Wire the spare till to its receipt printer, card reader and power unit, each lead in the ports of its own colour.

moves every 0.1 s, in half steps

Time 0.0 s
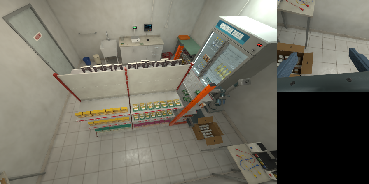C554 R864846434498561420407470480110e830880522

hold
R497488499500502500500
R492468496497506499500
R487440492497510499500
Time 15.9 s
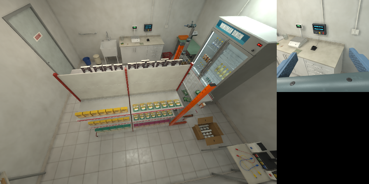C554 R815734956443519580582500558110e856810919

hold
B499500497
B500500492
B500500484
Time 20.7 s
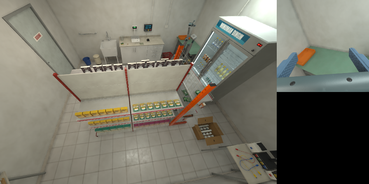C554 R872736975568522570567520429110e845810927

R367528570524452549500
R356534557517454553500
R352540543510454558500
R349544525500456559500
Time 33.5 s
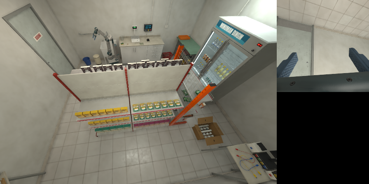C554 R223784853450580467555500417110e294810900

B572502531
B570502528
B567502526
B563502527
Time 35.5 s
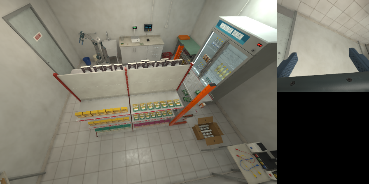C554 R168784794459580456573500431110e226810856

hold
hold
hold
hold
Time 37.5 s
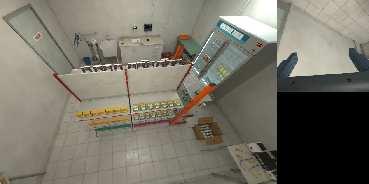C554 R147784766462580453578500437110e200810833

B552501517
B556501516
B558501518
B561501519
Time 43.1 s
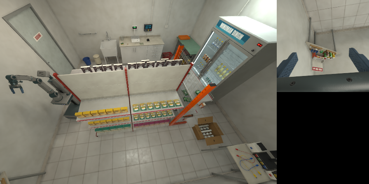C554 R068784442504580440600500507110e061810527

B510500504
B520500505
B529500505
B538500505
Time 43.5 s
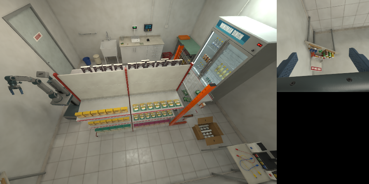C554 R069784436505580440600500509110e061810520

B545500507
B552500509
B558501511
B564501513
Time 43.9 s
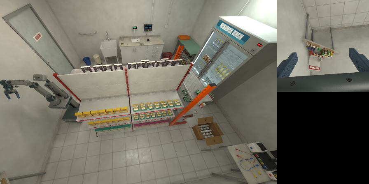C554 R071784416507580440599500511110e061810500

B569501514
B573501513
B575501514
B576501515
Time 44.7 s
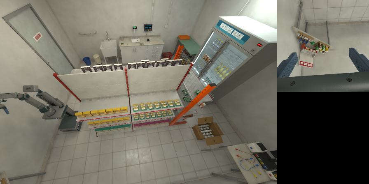C554 R079784357512580441598500519110e062810440

B568501514
B564501513
B558501512
B552501510
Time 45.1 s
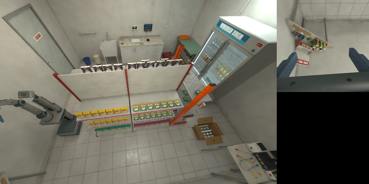C554 R084784331514580441597500523110e064810414

B545500508
B537500506
B529500505
B520500505
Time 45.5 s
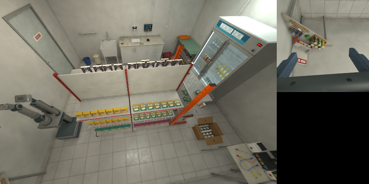C554 R088784316515580442597500525110e066810398

B511500503
hold
B503500504
B506500507
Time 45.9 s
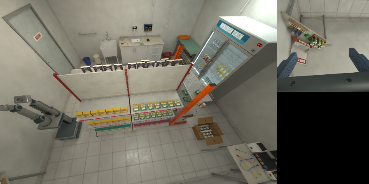C554 R088784313515580442597500525110e066810395

B512500510
B516500511
B520500513
B524501516
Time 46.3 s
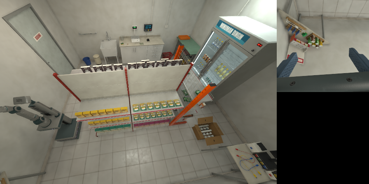C554 R092784308517580442596500528110e067810389

B528501519
B532501520
B535501520
B539501524
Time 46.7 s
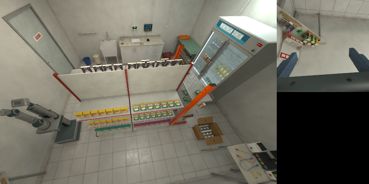C554 R099784297520580443594500534110e070810377

B542501528
R502500499 B546501530
B549502533
B552502535
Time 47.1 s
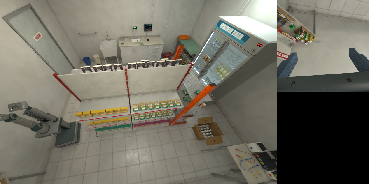C554 R110784282525580445591500541110e075810359

B555502537
B558502537
B562502541
B564503543
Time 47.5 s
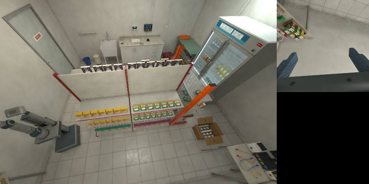C554 R127784264531580448586500551110e083810337

B567503545
B569503546
B571503546
B573504549
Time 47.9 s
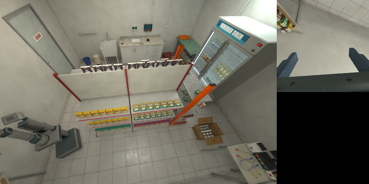C554 R149784245537580453579500562110e097810312

B575504551
B577504551
B578504550
B579504552
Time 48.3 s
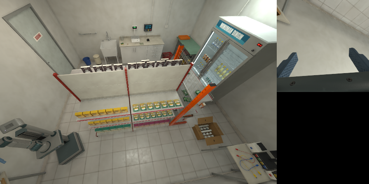C554 R177784227544580458569500572110e115810286

B580504553
B581504553
B582505555
B583505555
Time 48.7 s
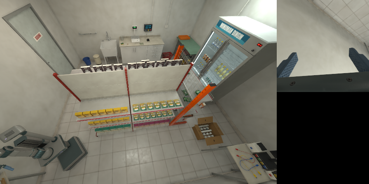C554 R208784213549580466557500582110e138810262

B583505555
B583504553
B582505553
B582505553
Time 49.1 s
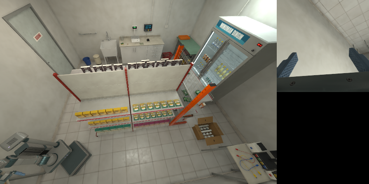C554 R243784204554580474544500590110e166810241

B581505553
B581504551
B580504550
B579504550
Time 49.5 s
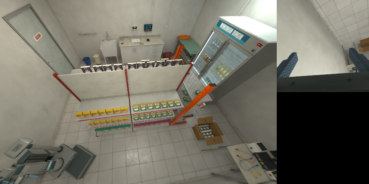C554 R277784201558580482529500596110e196810225

B578504550
B576504548
B574503546
B572503545
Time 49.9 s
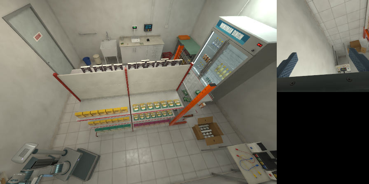C554 R310784202560580491515500599110e226810214

B570503544
B568503544
B566502541
B563502539
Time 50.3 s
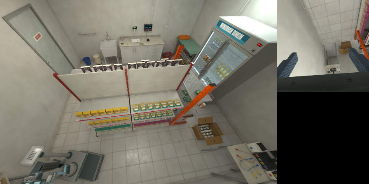C554 R339784207560580499502500600110e254810209

B561502539
B558502538
B555502535
B551501532
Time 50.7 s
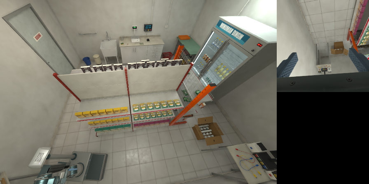C554 R363784215560580505491500600110e278810207

B548501530
B545501528
B541501528
B538501525
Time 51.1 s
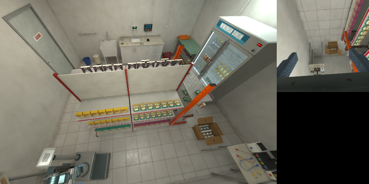C554 R381784222559580510483500599110e297810207

B534501522
B530500519
B526500516
R497500499 B523500514
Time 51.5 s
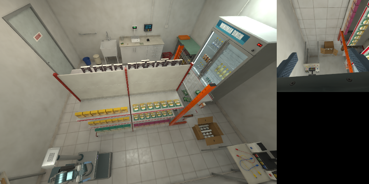C554 R393784228559580514478500597110e310810208

R499500498 B519500514
B515500511
B510500508
B506500506
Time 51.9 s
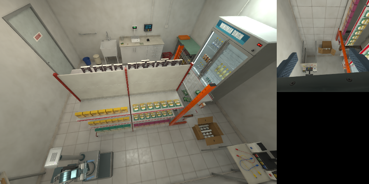C554 R399784231558580515475500597110e317810209

B503500504
B504500503
B509500502
B517500501
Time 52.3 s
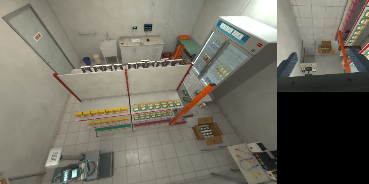C554 R401784232558580516474500597110e319810209

B525500499
B532500498
B538500498
B544500498
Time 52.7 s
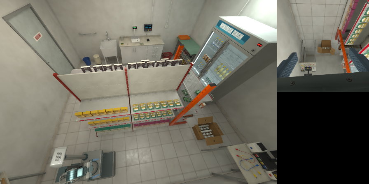C554 R412784233558580516474500596110e331810211

B549500498
B555500498
B560500498
B564500499
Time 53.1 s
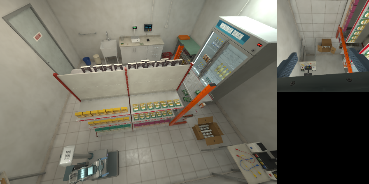C554 R434784236558580516474500597110e352810213

B568500499
B572500500
B575500500
B577500500
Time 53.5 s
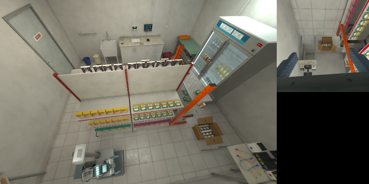C554 R462784239558580516474500597110e380810217

B578500500
B579500500
B579499500
B579499500
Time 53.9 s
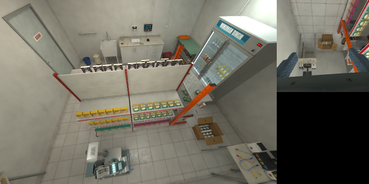C554 R493784243558580516474500597110e411810221

B578500500
B577500502
B575500501
B572500500
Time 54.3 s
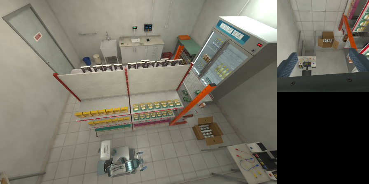C554 R524784247558580516474500597110e442810225

B568500500
B563500500
B559500500
B554500500
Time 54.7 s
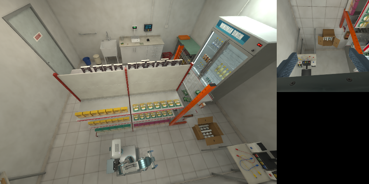C554 R550784250558580516474500597110e468810228

B549500500
B543500500
B537500500
B530500500
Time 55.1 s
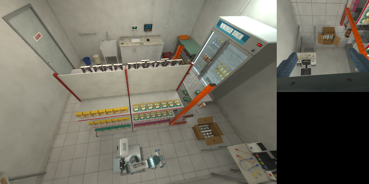C554 R568784253558580516474500597110e485810230

B523500500
B516500500
B509500501
hold
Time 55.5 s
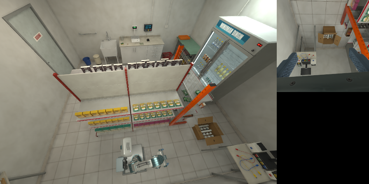C554 R575784253558580516474500597110e493810231

hold
hold
hold
hold
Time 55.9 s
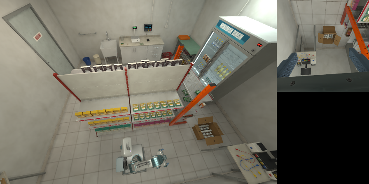C554 R575784253558580516474500597110e493810231

hold
hold
B502500500
B505500499
B510500499
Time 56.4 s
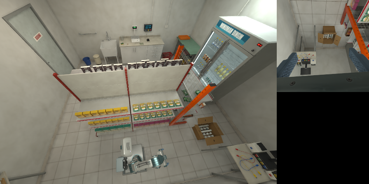C554 R575784254558580516474500597110e493810231

B515500499
B520500499
B524500498
B529500498
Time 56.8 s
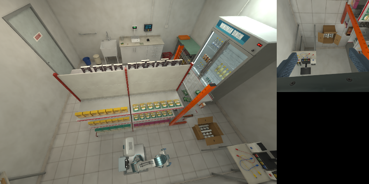C554 R582784254558580516474500597110e500810232

B533500498
B537500498
B541500497
B545500497
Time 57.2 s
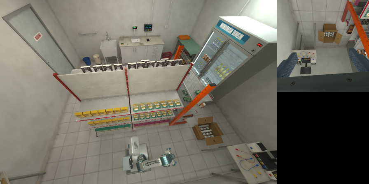C554 R597784256558580515475500597110e515810234

B549500497
B553500497
B557500497
B560500497
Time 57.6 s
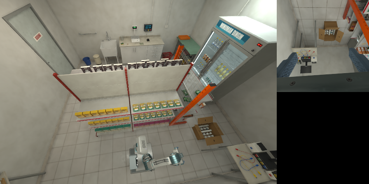C554 R617784257558580515475500597110e535810236

B563500497
B565500497
B568500497
B571500497
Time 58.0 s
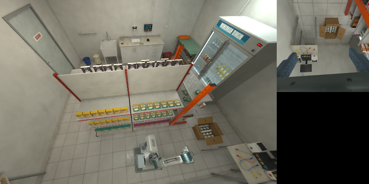C554 R643784260558580515476500597110e561810239

B574499496
B575499496
B577499497
B578500499
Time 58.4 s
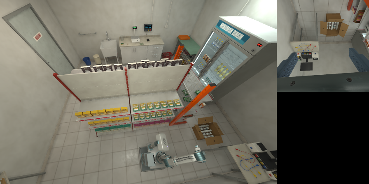C554 R673784261559580514477500597110e591810242

B580500498
B581500497
B582500496
B582500496
